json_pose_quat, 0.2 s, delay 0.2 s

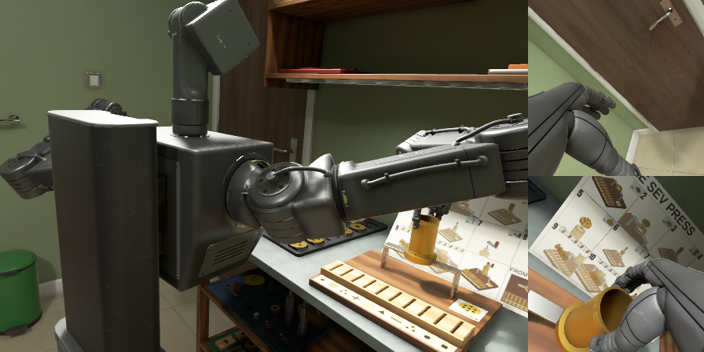R 525 -278 1019, -1 0 -100, 97 -23 -1, 55, tips 13 5 105, 20 72 105, 5 72 105, -8 35 47, -18 35 43. L 294 609 1079, 31 14 -94, -85 -40 -34, 81, tips 13 10 103, 18 -89 104, 3 -90 105, -11 -90 102, -24 -88 86. Base. Camera -325 -514 1304, 73 64 -24, 67 -74 6
{"right": {"position": [0.525, -0.278, 1.019], "rotation": [0.002, -0.784, -0.621, 0.005], "gripper": 0.055, "thumb": [0.013, 0.005, 0.105], "index": [0.020, 0.072, 0.105], "middle": [0.005, 0.072, 0.105], "ring": [-0.008, 0.035, 0.047], "little": [-0.018, 0.035, 0.043]}, "left": {"position": [0.294, 0.609, 1.079], "rotation": [0.144, -0.831, 0.530, -0.094], "gripper": 0.081, "thumb": [0.013, 0.010, 0.103], "index": [0.018, -0.089, 0.104], "middle": [0.003, -0.090, 0.105], "ring": [-0.011, -0.090, 0.102], "little": [-0.024, -0.088, 0.086]}, "base": [0.000, 0.000, 0.000]}

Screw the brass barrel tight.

{"right": {"position": [0.524, -0.280, 1.018], "rotation": [0.001, -0.397, -0.918, 0.002], "gripper": 0.060, "thumb": [0.012, 0.002, 0.105], "index": [0.020, 0.075, 0.105], "middle": [0.005, 0.076, 0.105], "ring": [-0.008, 0.034, 0.050], "little": [-0.018, 0.034, 0.046]}, "left": {"position": [0.294, 0.608, 1.079], "rotation": [0.144, -0.831, 0.530, -0.093]}}
